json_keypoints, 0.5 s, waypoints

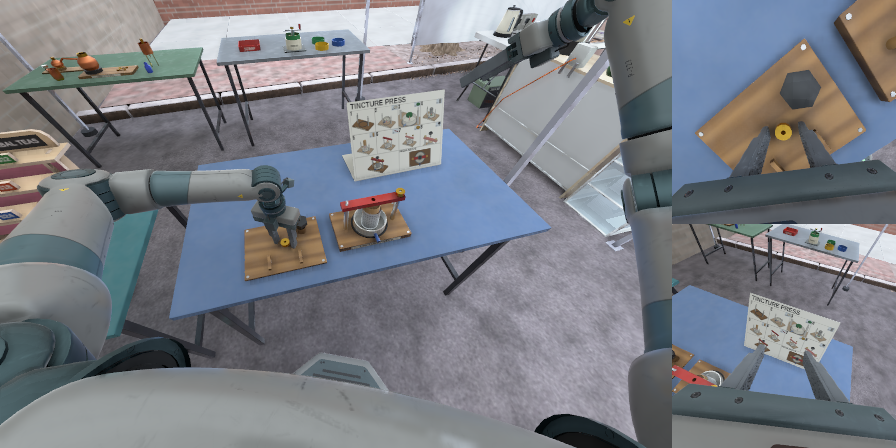R 841 -248 425, 55 45 -71, 63 -78 0, 71. L 508 245 25, 0 0 -100, -12 -99 0, 52. Base. Camera 130 12 660, 60 10 -79, 16 -99 0
{"right": {"points": [774.8, -301.6, 510.3, 812.0, -212.7, 425.5, 869.4, -283.6, 425.4]}, "left": {"points": [508.4, 244.8, 144.7, 503.7, 208.7, 24.7, 512.4, 280.7, 24.6]}, "base": [0.0, 0.0, 0.000]}

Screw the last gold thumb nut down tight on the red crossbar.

{"right": {"points": [775.2, -302.9, 510.1, 811.4, -213.1, 425.7, 869.7, -283.4, 425.3]}, "left": {"points": [508.0, 244.3, 143.7, 505.4, 222.9, 23.7, 510.9, 266.0, 23.8]}, "base": [0.3, -0.2, 0.000]}
